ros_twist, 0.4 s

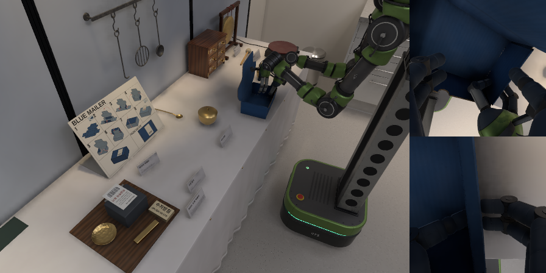R 502 -133 25, 32 0 -95, 0 -100 0, 5, tips 0 -12 128, 12 10 128, -12 10 128. L 545 -36 133, 14 -16 -98, 42 -89 20, 79, tips 0 49 145, 12 -47 146, -12 -47 146. Base. Camera 264 1371 1006, 30 -68 -67, -91 -41 1

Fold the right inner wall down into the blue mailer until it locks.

right_twist: {linear: {x: 0.000, y: 0.000, z: 0.000}, angular: {x: 0.00, y: 0.00, z: 0.00}}
right_gripper: {position: 0.000}
right_thumb: {thumb_x: 0.000, thumb_y: 0.000, thumb_z: 0.000}
right_index: {index_x: 0.000, index_y: 0.000, index_z: 0.000}
right_middle: {middle_x: 0.000, middle_y: 0.000, middle_z: 0.000}
left_twist: {linear: {x: 0.008, y: -0.083, z: -0.053}, angular: {x: -0.07, y: 0.09, z: 0.11}}
left_gripper: {position: 0.079}
left_thumb: {thumb_x: 0.000, thumb_y: 0.000, thumb_z: 0.000}
left_index: {index_x: 0.000, index_y: 0.000, index_z: 0.000}
left_middle: {middle_x: 0.000, middle_y: 0.000, middle_z: 0.000}
cmd_vel: {linear: {x: 0.000, y: 0.000}, angular: {z: 0.000}}
